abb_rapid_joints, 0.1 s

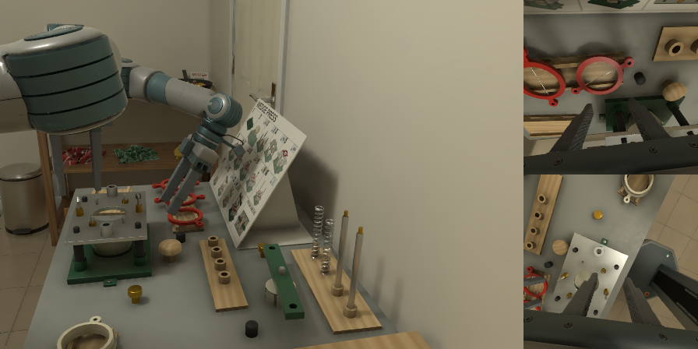R joints 102 27 -87 129 -76 89 -2, 416 -63 988, -2 1 -100, -97 -25 1, 52. L joints 86 20 -93 70 115 -100 -122, 592 99 869, -52 -8 -85, 13 -99 2, 71. Torso joints 646. Base. Camera 536 -932 1326, 25 90 -35, 97 -25 4
T_ROB_R: MoveAbsJ [101.8,26.7,-87.2,129.4,-76.1,88.6,-1.7], vmax, fine, tool0;
T_ROB_R: g_MoveTo 52.0;
T_ROB_L: MoveAbsJ [85.7,20.2,-93.3,70.3,115.0,-100.1,-121.8], vmax, fine, tool0;
T_ROB_L: g_MoveTo 70.5;
Set_torso [646.1];
Set_base [0.0,0.0,0.0];

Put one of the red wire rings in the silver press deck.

T_ROB_R: MoveAbsJ [102.0,37.6,-84.5,131.7,-74.0,92.7,-28.7], vmax, fine, tool0;
T_ROB_L: MoveAbsJ [88.4,23.3,-94.3,79.8,106.2,-93.1,-120.0], vmax, fine, tool0;
T_ROB_L: g_MoveTo 89.5;
